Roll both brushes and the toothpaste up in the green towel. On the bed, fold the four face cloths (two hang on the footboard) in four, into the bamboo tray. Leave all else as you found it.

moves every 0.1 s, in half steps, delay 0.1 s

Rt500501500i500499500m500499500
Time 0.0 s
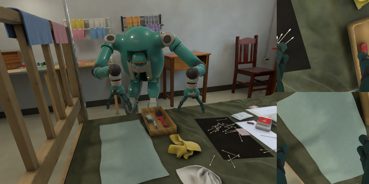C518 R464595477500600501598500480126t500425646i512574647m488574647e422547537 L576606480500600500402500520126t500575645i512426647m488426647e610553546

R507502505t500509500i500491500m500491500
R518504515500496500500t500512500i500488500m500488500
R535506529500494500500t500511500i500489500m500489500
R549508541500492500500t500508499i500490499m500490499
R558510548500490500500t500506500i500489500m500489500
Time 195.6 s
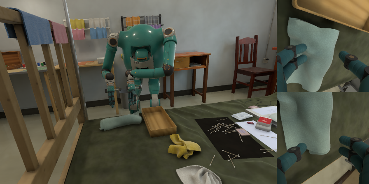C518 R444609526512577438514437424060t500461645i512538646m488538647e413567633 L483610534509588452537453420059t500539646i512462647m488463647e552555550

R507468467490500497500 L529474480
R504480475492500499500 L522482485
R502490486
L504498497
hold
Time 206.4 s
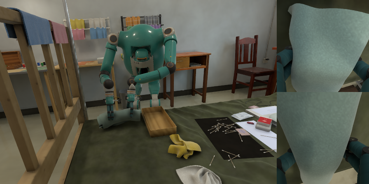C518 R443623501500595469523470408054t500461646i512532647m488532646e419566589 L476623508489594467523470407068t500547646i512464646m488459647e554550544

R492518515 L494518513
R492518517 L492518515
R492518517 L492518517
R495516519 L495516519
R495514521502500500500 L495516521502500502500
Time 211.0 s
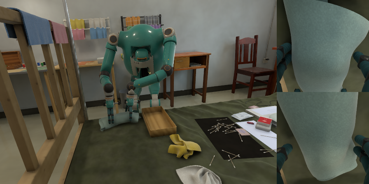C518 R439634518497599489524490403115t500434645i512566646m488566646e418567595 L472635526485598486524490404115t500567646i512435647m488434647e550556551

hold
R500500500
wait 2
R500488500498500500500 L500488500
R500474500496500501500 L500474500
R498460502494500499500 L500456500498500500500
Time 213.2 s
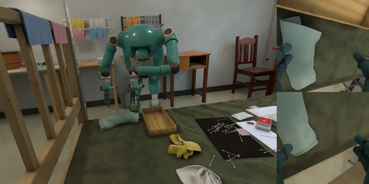C518 R440601511510585448516447417115t500434645i512566646m488566646e411567611 L487605523501592462533464413115t500567646i512435647m488434647e561550543

R503488492496502499500t500507500i500490500m500491500 L512492496498498500500t500492500i500508500m500508500
R505472479490506499500t500511500i500487500m500487500 L529484490496496499500t500488500i500512500m500512500
R509454466482510501500i500487500m500488500 L550476481494496499500t500489500i500512500m500512500
R512440456478512499500t500507500i500487500m500488500 L565468474494496499500t500493500i500512500m500512500
R511434452476512500500t500505500i500487500m500488500 L571464471492494497500t500496500i500512500m500512500
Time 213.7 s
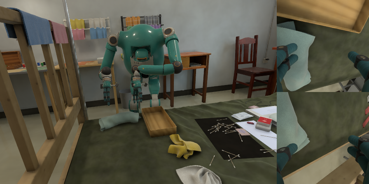C518 R442592504507578438511437423090t500445646i512551646m488552646e414568608 L496600519502591458536460415090t500555646i512448647m488448647e570548542

R511432452474512500500t500505500i500487500m500488500 L571464471492494497500t500496500i500512500m500512500
R511432454474514500500t500507500i500494501m500495500 L570466469492494497500t500494500i500505500m500511500
R509430454474514500500t500508500i500495500m500495500 L568466470492494497500t500492500i500505500m500505500
R507430454474514500500t500509500m500496500 L570468469492494497500t500491500i500504500m500504500
R506432455474514500500t500504500i500499500m500499500 L570468469492494497500t500491500
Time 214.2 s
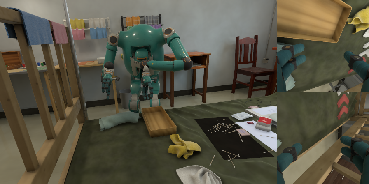C518 R444573491498561421502421439068t500455646i512539646m488541646e422570600 L515590511507587451539453421069t500546646i512460647m488460647e586542540

R504430457474512500500t500505500i500493500m500493500 L568470470492494497500t500495500i500506500m500507500
R502430457474512500500t500503500i500499500m500498500e521498467 L568470470492494499500t500498500i500501500m500501500
R498430458474514500500t500507500i500495500m500495500e521496465 L568470468492494499500t500494499i500505499m500504499
R498430458476514501500t500503500i500503500m500501500 L568472468492496499500t500498500i500499500m500498500
R496430460480516503500t500501500i500502500 L566474468492496499500t500499500
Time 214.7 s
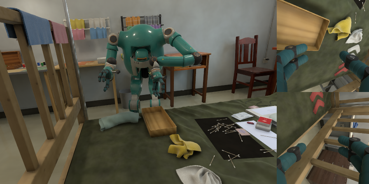C518 R444556480489542410496409458058t500461646i512535646m488536647e427570593 L532583503510583446542447426057t500539645i512464646m488465646e599535541

R496430460482518505500i500503500 L566474468494496499500
R494428460483518507500 L568472466494498499500
R494428460483516507500 L566474466494498501500m500499500
R494428460483516507500 L566476466494498501500e552450521
R496426460483518507500 L566476466494498501500
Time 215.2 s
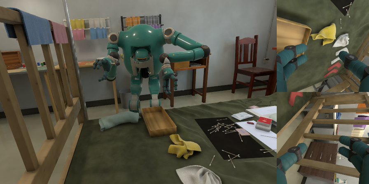C518 R442534468472525407495403476059t500461646i512538646m488538646e436565577 L552575494512580441544442431059t500539646i512463647m488462647e617522547

R496426460485518506500 L565476464494498501500
R496428462485518506500 L565478464494498501500
R494426462483518507500e516464445 L565478464492498501500
R494426462483516507500 L564478464492498501500
R495430464484516504500 L558480467494498501500
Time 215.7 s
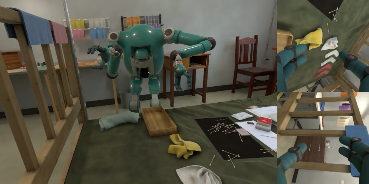C518 R441515458457510410497401490059t500461646i512538646m488538646e442557565 L568570485512576436546439435059t500539646i512463647m488462647e626512553

R496440470486514504500 L553484472496498501500
R499454478490510503500 L541488478496498501500
R498468484492506503500 L526490484
R499484492 L513496492
hold
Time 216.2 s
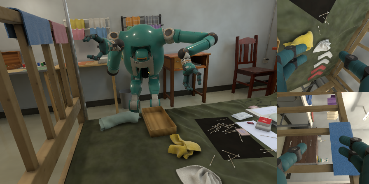C518 R440502452449500414500400500060t500461646i512538646m488538646e446549555 L579566479513574434547437438059t500539646i512463647m488462647e631504558

hold
hold
L498500500
hold
L498500500
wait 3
R498500500500502500500 L498500498
R492500503 L493500497 B500500502
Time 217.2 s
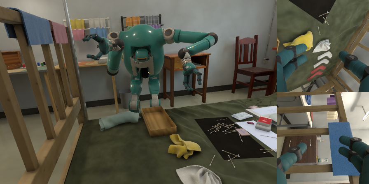C518 R439502452448500415500400500060t500461646i512538646m488538646e446549555 L579566479513574434547437438059t500539646i512463647m488462647e631504558

R488500504500502500500 L489500496500502500500 B500500505
R483500507500502500500 L487500494 B500500507
R477500509500504500500 L480500491500504500500 B500500509
R471500512500506500500 L476500487500506498500 B500500512
R466500513500506500500 L472500486500506498500 B500500514
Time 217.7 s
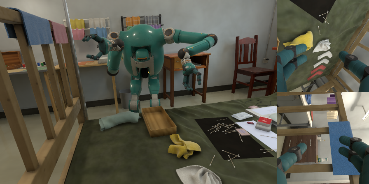C518 R439502452448500415500400500060t500461646i512538646m488538646e446550554 L579566479513574434547437438059t500539646i512463647m488462647e631507558

R462500516500506500500 L467500485500506500500 B500500516
R458500516500506500500 L463500485500506500500 B500500517
R454500519500508500500e475506508 L461500483500508500500 B500500519
R451500521500508500500 L459500480500508500500 B500500520
R447500522500510500500 L455500480500508500500 B500500521
